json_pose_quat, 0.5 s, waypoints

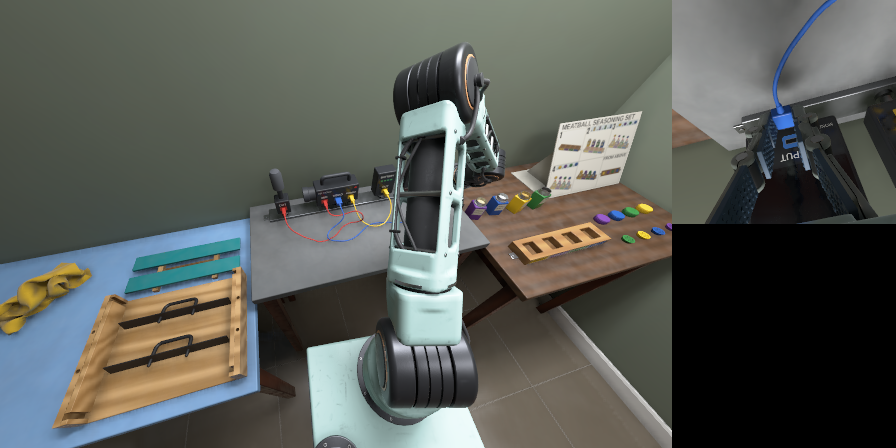R 552 -318 75, 57 5 -82, -8 100 0, 20. Camera -4 122 640, 63 -11 -77, -17 -99 0
{"arm": {"position": [0.552, -0.318, 0.075], "rotation": [0.302, -0.036, 0.953, 0.012], "gripper": 0.020}}

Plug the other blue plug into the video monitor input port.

{"arm": {"position": [0.575, -0.317, 0.079], "rotation": [0.298, -0.042, 0.953, 0.010], "gripper": 0.000}}
